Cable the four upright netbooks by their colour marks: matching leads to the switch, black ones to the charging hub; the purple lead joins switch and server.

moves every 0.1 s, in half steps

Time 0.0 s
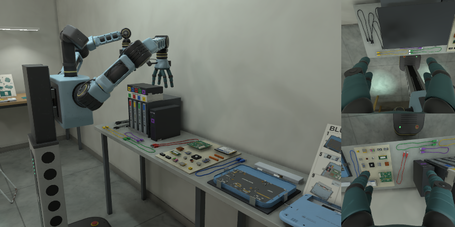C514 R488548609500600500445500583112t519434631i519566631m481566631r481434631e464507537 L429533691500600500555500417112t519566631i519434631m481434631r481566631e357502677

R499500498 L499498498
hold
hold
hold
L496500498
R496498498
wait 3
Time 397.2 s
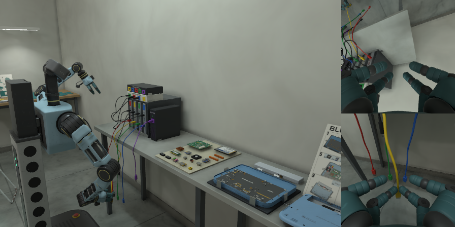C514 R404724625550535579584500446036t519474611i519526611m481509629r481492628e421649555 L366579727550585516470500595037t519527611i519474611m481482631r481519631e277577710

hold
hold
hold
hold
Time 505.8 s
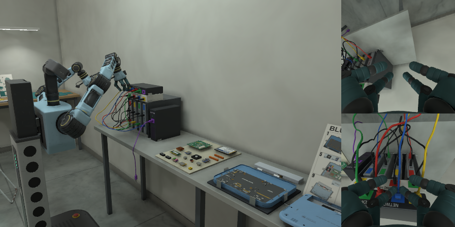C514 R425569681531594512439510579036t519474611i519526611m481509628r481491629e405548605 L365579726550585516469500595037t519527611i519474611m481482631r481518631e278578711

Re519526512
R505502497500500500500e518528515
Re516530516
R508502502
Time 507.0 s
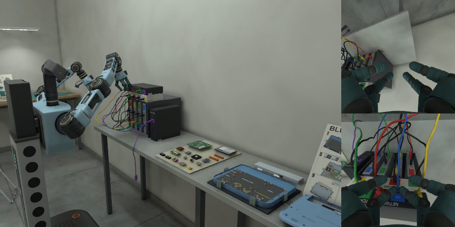C514 R426569682531594512439510579036t519474611i519526611m481508628r481491629e404555611 L365578726551585516469500595037t519527611i519474611m481482631r481518631e278578711

hold
L508502505
Re510502501 L508498505e497494499
R518508510e524496497 L508490505e497486499
Re535488493 L507480503e497476499
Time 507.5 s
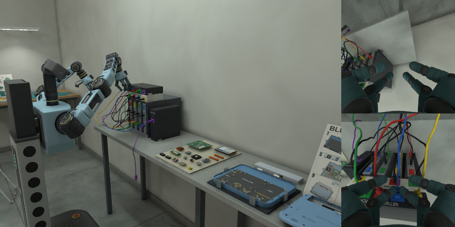C514 R426569682531594511439510579036t519474611i519526611m481508628r481490629e406555610 L365577726551585516469500595037t519527611i519474611m481482631r481518631e278577711

Re540482490 L507470503e497468499
Re542478489 L508464505e497460499
Re542474489 L508458505e500456500
Re539472488 L508454505e500452500
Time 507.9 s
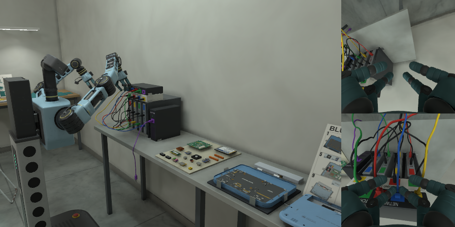C514 R426569682531594512439511579036t519474611i519526611m481508628r481490629e413551608 L365571726551585516469500595037t519527611i519474611m481482631r481518631e278571711

Re536472490 L508454505e499452498
Re531474493 L508456505e497452499
Re526476494 L508458505e497456499
R520506509e520480495 L508464505e499462498
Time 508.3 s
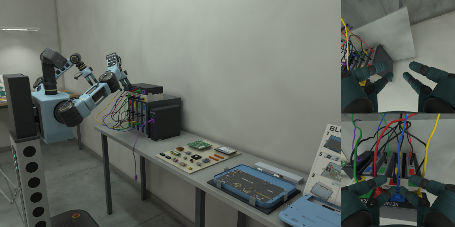C514 R426569682532594512439511579036t519474611i519526611m481508628r481490629e419546606 L365563726551585516469500595037t519527611i519474611m481482631r481518631e278563711

Re515484498 L507472503e500470500
L508480502e500478500
hold
hold
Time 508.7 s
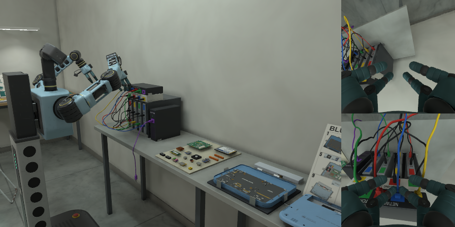C514 R426569682531594512439510579036t519474611i519526611m481508628r481490629e421543606 L365559726551585516469500595037t519527611i519474611m481482631r481518631e278558711

hold
L508502505
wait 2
R521506511
R522506513
R523506514
R522506513
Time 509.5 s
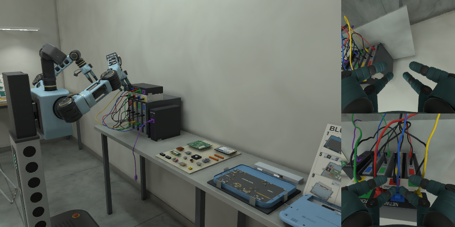C514 R426569682531594512439510579036t519474611i519526611m481508628r481490629e421543606 L364558725551585516469500595037t519527611i519474611m481482631r481518631e278558711

R512504504
R503502498
R502500496
R502500496
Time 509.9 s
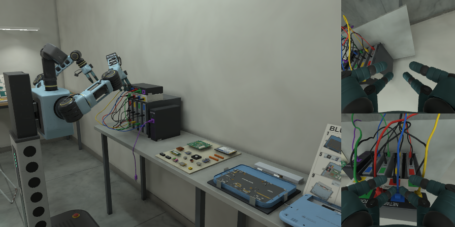C514 R426569682531594512439510579036t519474611i519526611m481508628r481491629e422543605 L365559726550585516469500595037t519527611i519474611m481482631r481518631e278558711

hold
hold
hold
Rm500510499r500489499
Rm500509498r500491498
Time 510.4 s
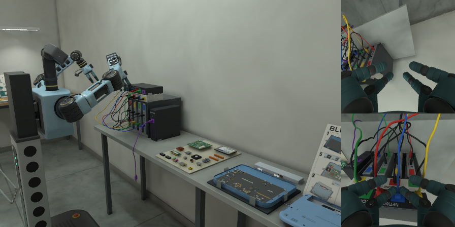C514 R426569682531594512439510579036t519474611i519526611m481511627r481488628e422543605 L366559727550585516469500595037t519527611i519474611m481482631r481518631e278558711

Rm500509498r500491498
Rm500510498r500492499
Rm500505502r500497502
Rm500500504r500500504
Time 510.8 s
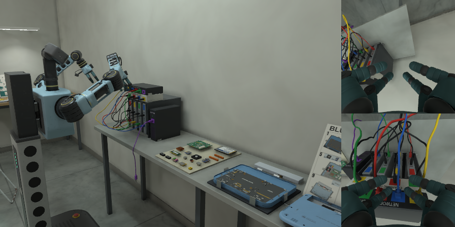C514 R427569682531594512439510579036t519474611i519526611m481521626r481479628e422543605 L366559727550585516469500595037t519527611i519474611m481482631r481518631e278558711

Rm500496503r500503503
Rm500498503r500502502
Rm500499502r500501501
Rm500500502
Rr500500501
hold
